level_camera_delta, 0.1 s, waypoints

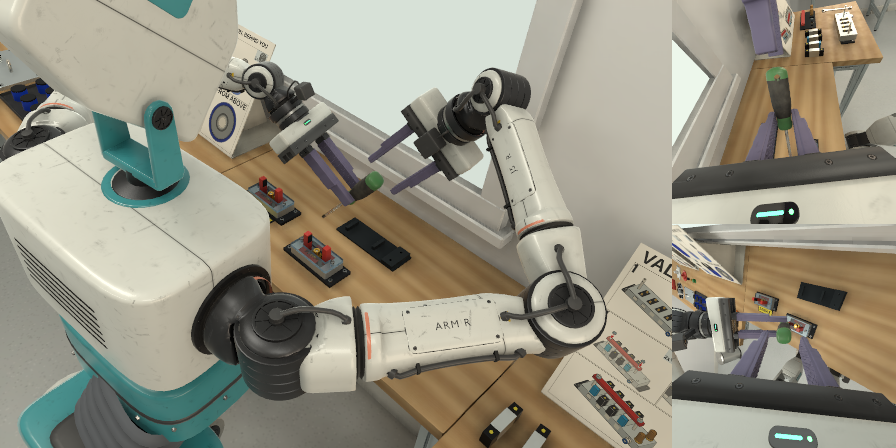R 120 566 777, -46 80 38, 61 60 -52, 55. L 65 651 821, 65 64 -41, -58 7 -81, 27. Base. Camera 844, 4 66 75, 100 -6 0

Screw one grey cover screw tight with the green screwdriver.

R471549523500500500500 L501501501500500500474 B500500500
